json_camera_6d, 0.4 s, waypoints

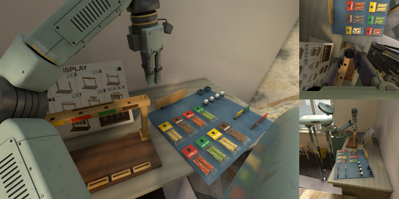R 4 -71 407, 11 75 65, 58 48 -65, 23. Base. Head -40 36. Camera 495, 0 -81 -59
{"arm": {"position": [0.004, -0.071, 0.407], "rotation": [0.804, -0.452, 0.385, 0.584, 0.484, -0.651], "gripper": 0.023}, "base": [0.000, 0.000, 0.000], "head": [-0.701, 0.628]}

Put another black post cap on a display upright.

{"arm": {"position": [-0.021, -0.048, 0.420], "rotation": [0.823, -0.341, 0.454, 0.568, 0.484, -0.666], "gripper": 0.012}, "base": [0.000, 0.000, 0.000], "head": [-0.700, 0.628]}
